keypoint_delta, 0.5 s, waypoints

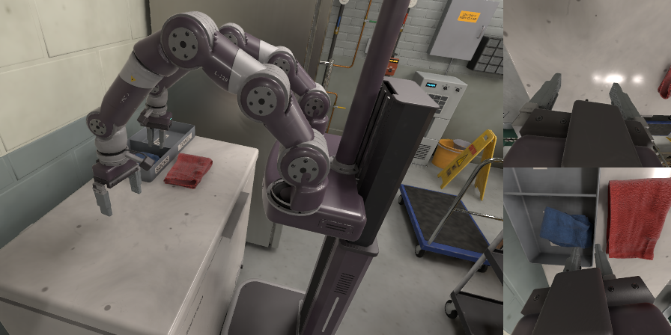R -294 513 914, -8 100 4, 100 8 -3, 29. L -292 506 585, 0 100 0, 39 0 92, 94. Base. Camera 1484, 6 54 84, 99 -10 0

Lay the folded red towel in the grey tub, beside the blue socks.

R524501476493498531501503485 L500500500501500504498501496 B500500500
